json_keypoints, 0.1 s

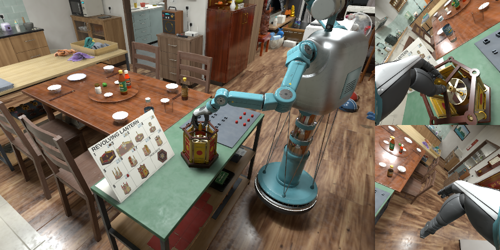R 460 -109 691, 0 0 -100, 100 0 0, 96, tips 15 -12 123, 21 106 124, 4 106 125. L 236 728 218, 0 -2 -100, -82 -57 1, 17, tips 15 -31 125, 22 -64 127, 4 -62 127. Base. Camera -550 1433 927, 65 -51 -55, -62 -79 0
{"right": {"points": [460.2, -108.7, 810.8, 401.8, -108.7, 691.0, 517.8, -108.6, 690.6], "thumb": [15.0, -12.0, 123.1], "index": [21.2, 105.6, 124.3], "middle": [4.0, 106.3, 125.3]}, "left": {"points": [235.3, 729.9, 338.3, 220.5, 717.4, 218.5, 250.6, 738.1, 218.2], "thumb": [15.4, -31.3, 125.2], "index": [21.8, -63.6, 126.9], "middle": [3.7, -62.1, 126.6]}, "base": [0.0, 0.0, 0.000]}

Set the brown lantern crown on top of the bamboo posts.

{"right": {"points": [460.1, -108.8, 810.8, 401.8, -108.7, 691.0, 517.8, -108.6, 690.7]}, "left": {"points": [235.4, 729.8, 331.3, 226.6, 721.6, 211.4, 244.5, 734.0, 211.2], "thumb": [14.9, -39.3, 123.2], "index": [21.4, -59.2, 125.9], "middle": [4.1, -56.7, 124.7]}, "base": [-0.2, 0.2, 0.000]}
